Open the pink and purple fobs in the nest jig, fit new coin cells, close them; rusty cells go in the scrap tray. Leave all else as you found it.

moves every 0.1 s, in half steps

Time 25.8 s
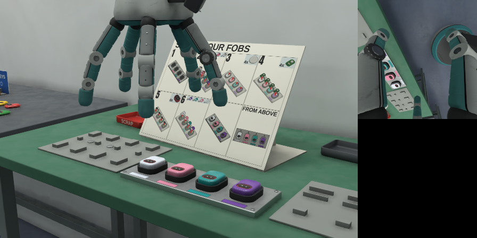C514 R489526391500600500406500535158t500410647i585472647m553573647r447573647l415472647e405406382

R498498501
B503500500
B511500500
B522500500
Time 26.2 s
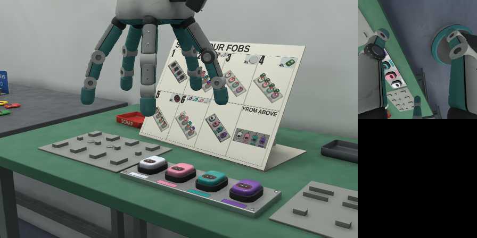C514 R490526393500600500406500535158t500410647i585472647m553573647r447573647l415472647e406406384

R499500504 B533500500
B542500500
B547500500
B549500499
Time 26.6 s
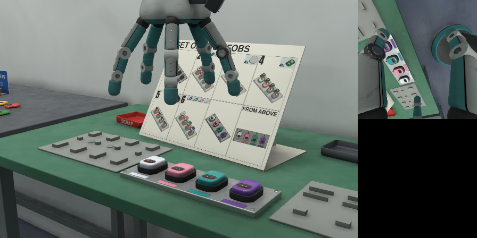C514 R496526411500600500406500535158t500410647i585472647m553573647r447573647l415472647e412406400

B550499499
B547499500
B542500500
B535500500
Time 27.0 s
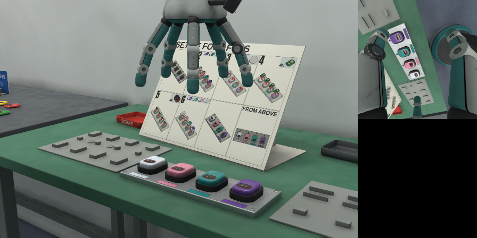C514 R504526430500600500406500535158t500410647i585472647m553573647r447573647l415472647e419406419

B525500500
B514500500
hold
hold
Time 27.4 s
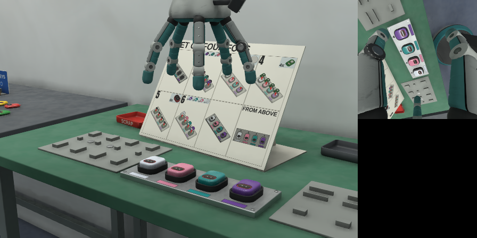C514 R505526434500600500406500535158t500410647i585472647m553573647r447573647l415472647e422406425

hold
hold
hold
hold
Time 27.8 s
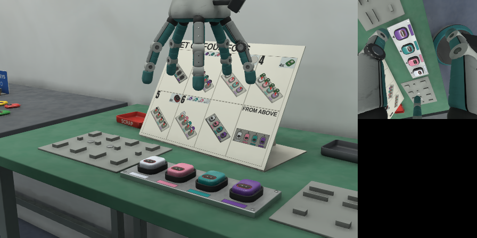C514 R505526434500600500406500535158t500410647i585472647m553573647r447573647l415472647e422406425

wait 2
Ri501500499l499500499
Ri508498496l492498496
Ri516495491l484495491
Ri523492486l477492486
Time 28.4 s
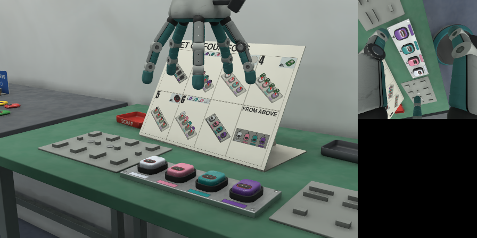C514 R505526434500600500406500535158t500410647i593470643m553573647r447573647l407470643e422406425

Ri517494489l483494489
Ri512496491l488496491
hold
hold
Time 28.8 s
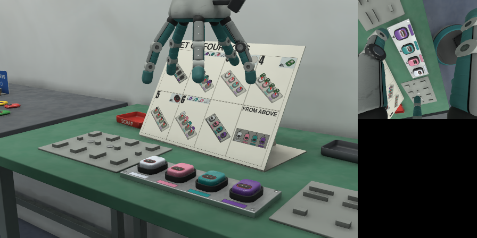C514 R505526434500600500406500535158t500410647i612464630m553573647r447573647l388464630e422406425

hold
R497504503t500503500m498498500r502498500
R496510508500502500500t500507500m496495500r504495500
R493518513500504500500t500509500m495493500r505493500
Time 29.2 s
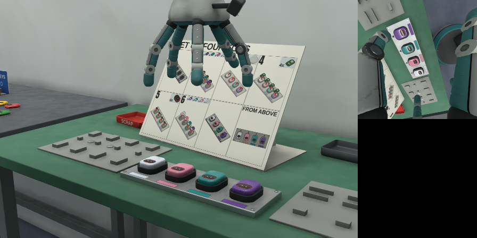C514 R505528435500600500407500536153t500415647i612464630m550569647r450569647l388464630e422406426

R493528517500506500500t500510500m494492500r506492500
R490538522500510500500t500509500m494492500r506492500
R488546527500510500500t500507500m494491500r506491500
R487552531499512498500t500505500m494491500r506491500
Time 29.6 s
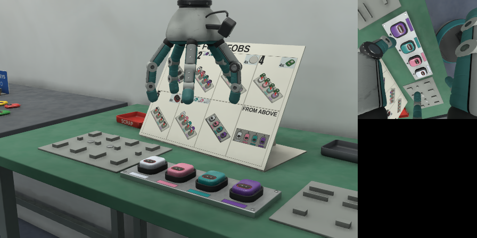C514 R503537440499600500409500542128t500427647i612464630m542558647r458558647l388464630e426409428

R486558534499512498500t500505500m494491500r506491500
R486560536502512499500t500506500m494491500r506491500
R486560536502512499500t500507500m493491500r507491500
R486560534500512500500t500508500m493491500r507491500
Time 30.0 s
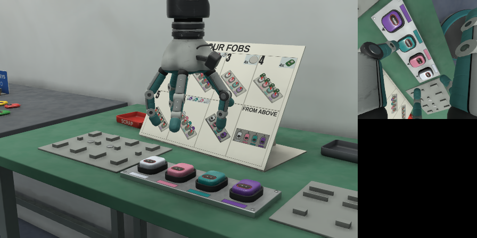C514 R501551448500600500414500551105t500434647i612464630m534547647r466547647l388464630e431414432

R485560532500512500500t500508500m493491500r507491500
R488560529502512499500t500508500m493491500r507491500
R489556526501510497500t500508499m493491497r507491497
R491550519499508498500t500508500m493491493r507491493
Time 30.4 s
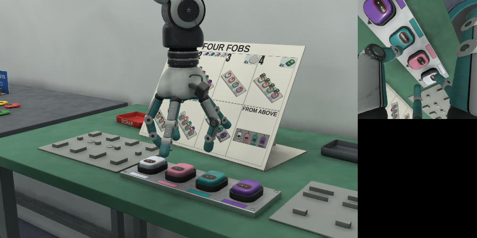C514 R498564455500600500418500558080t500445647i612464630m526536645r474536645l388464630e437420437

R492542513500506500500t500509500m493491490r507491490
R494534508t500510500m497495494r503495494
R495526504t500511495m498496494r502496494
R496518501t500511492m498497495r502497495
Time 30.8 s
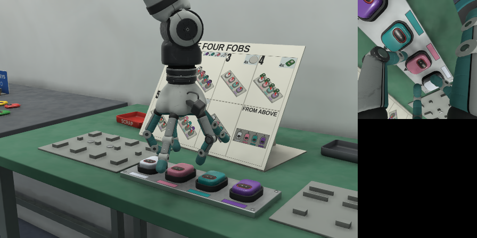C514 R498571456499600500420500559060t500456645i612464630m521529637r479529637l388464630e441425440

R498510501t500511489
R497506499t500509494m498498498r502498498
Rt500509497i499500501m495493495r505493495l501500501
Rt500498500i501500499m500500499r500500499l499500499
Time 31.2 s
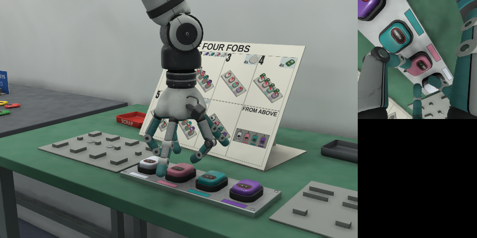C514 R498573456500600500420500559041t500470636i611464631m517523631r483523631l389464631e442426440

Rt500499497m501501500r499501500
Rt500497498m502503502r498503502
Rt500500498i502499497l498499497
R497496499m501501501r499501501
Rt500501499i503499497l497499497
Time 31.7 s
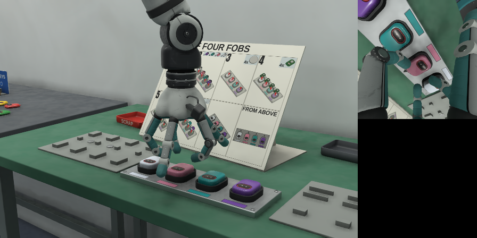C514 R498572456500600500420500559048t500467633i610464632m518526633r482526633l390464632e441426440

R497496499
hold
hold
hold
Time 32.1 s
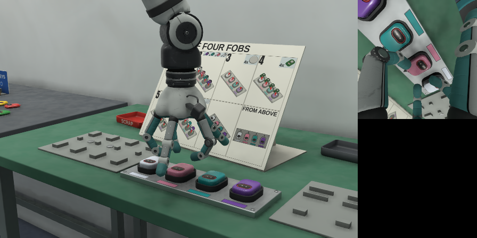C514 R497572456500600500420500559048t500468633i611464631m519526633r481526633l389464631e441426440

R493508498503502501500
R489518497
R491518499
R496514499
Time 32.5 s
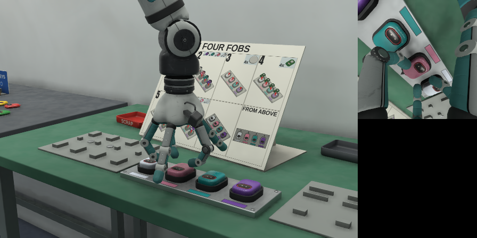C514 R496576456499600501420499560048t500468633i611464631m519526633r481526633l389464631e443428440

R497514499
R497514499
R498508501
R498504501
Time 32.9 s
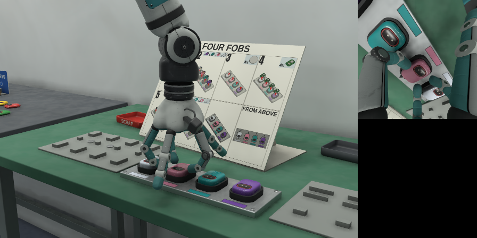C514 R496578456499600501420499560048t500468633i611464631m519526633r481526633l389464631e444430440

hold
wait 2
R497500499t500503500i502500498m498497500r502497500l498500498
Rt500506500m496495500r504495500
R499500498t500509500m494492500r506492500
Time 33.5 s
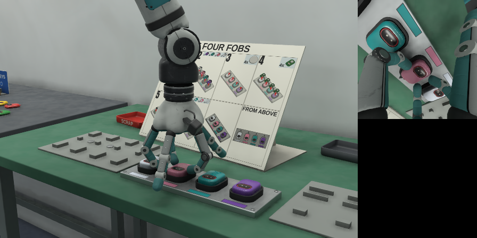C514 R496579456499600501420499560045t500470633i611464631m518525633r482525633l389464631e444430440

Rt500497501m497496500r503496500
Rt500503499m499499499r501499499
R497500499t500506497i501499498m498497497r502497497l499499498
R497496499t500510495i498500501m497496496r504496496l502500501
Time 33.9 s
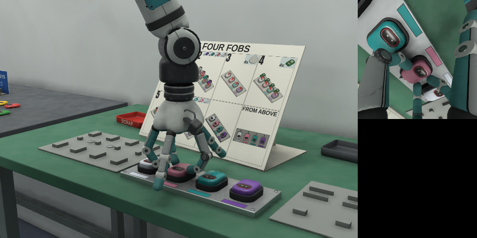C514 R496579456499600501420499560039t500472633i610465632m516522633r484522634l390465632e444430440

R497494499t500510495i496501504m496494496r504494496l504501504
R496492499i495501504m496493495r504493495l505501504
R496490499i496501503l504501503
R497488499i496501503l504501503
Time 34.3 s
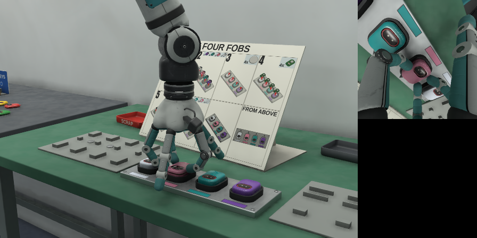C514 R496578456499600501420499560039t500472634i603466637m516522633r484522633l396466637e444429440

R500488500
R500482500
R497478499
Ri499501501l501501501
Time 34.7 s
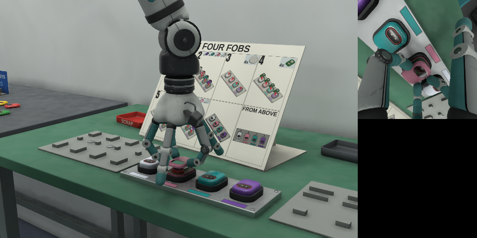C514 R496575456499600501420499560039t500472634i601467639m516522633r484523633l399467639e442427440

R497494499
hold
hold
R492490502t500509495i499500500m497494496r504494496l501500500
R484482509t500508496m498495497r503495497
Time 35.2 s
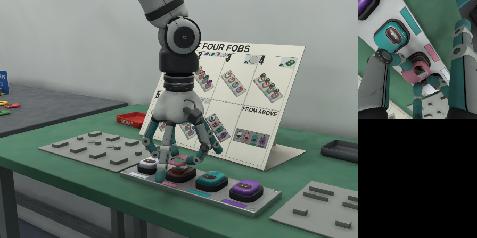C514 R496574456499600501420499560039t500472634i599468640m516522633r484523633l401468640e442426440

R467484523t500507496
R449490537t500506496i496501502r502495497l504501502
R432494551m499496498
R422498558t500505497i496501502r501496498l504501502
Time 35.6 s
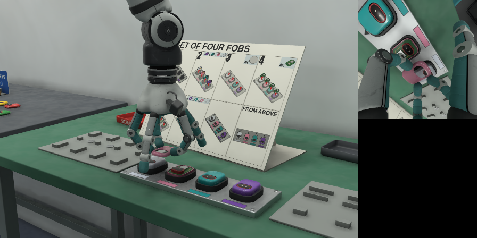C514 R486571464499600501420499560039t500472634i596469642m516523633r484523633l404469642e436422444

R419498561
R417498562
R417498562i502500499l498500499
R416498560i503499498l497499498
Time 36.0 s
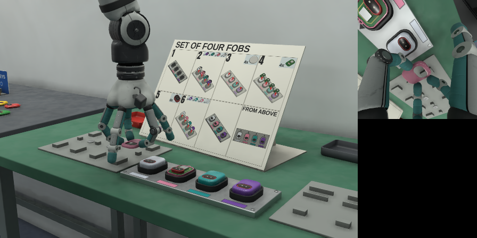C514 R468571478499600501420499560039t500472634i594469643m516523633r484523633l406469643e428418453

R418498560i503499498l497499498
R418498560
R419500561500500500500i502499499l498499499
R419502561
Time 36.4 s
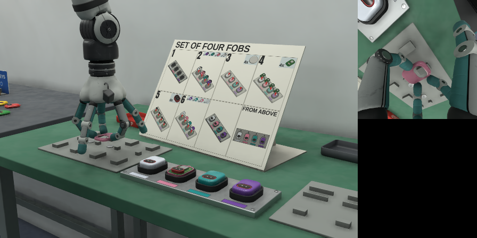C514 R451571491500600500420500560039t500472634i598468641m516523633r484523633l402468641e419416462

R418510560
R425518555
R441528544
R459536530
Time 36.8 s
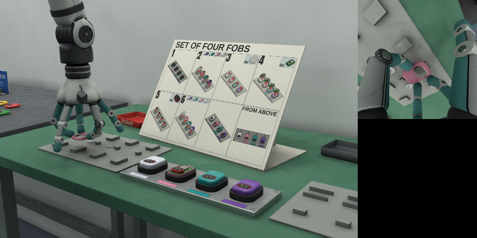C514 R435576503500600500420500560039t500472634i599468640m516523633r484523633l401468640e412419472

R480534515
R493528504
R499520498
R501512497
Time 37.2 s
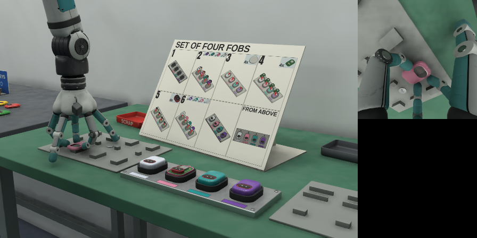C514 R432582506500600500420500560039t500472634i599468640m516523633r484523633l401468640e412424476

R501506497
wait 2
Rt500504498i501500500m500498499r501497499l499500500
Rt500501499i501500500m500499499r500499499l499500500
Rt500499500i499500500m500501500r500501500l501500500
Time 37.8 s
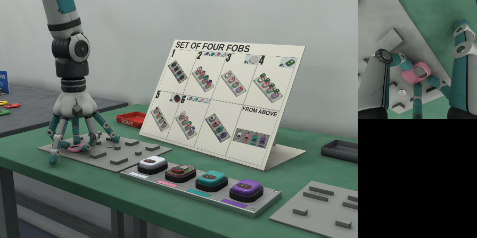C514 R432583506500600501420499560039t500472634i600467640m516523633r484523634l400467640e413424477

Rr499501500
Rt500499500m501501500l501500500
Rt500498500m501501500r499501500
Rt500496500i501500500m502503500r498503500
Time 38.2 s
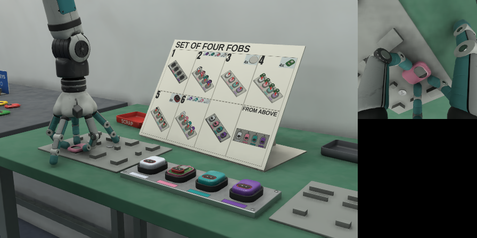C514 R432583506500600501420499560043t500470634i598468640m517524633r483524634l401468639e413424477

Rt500496500m503503500r498503500
hold
Rl501500501
R499496498
R499486498
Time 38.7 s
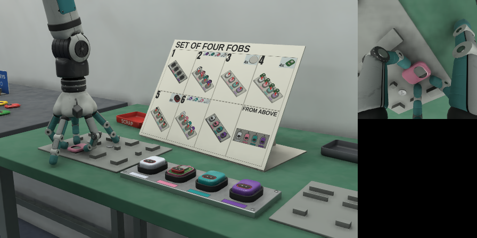C514 R432583505500600501420499560050t500467634i599468640m519527633r481527634l401467640e413424477

R503472497
R517458486i506498496l494498496
R533452473t500501499i510497493r500500499l490497493
R556460453i509497493r500499499l490497492
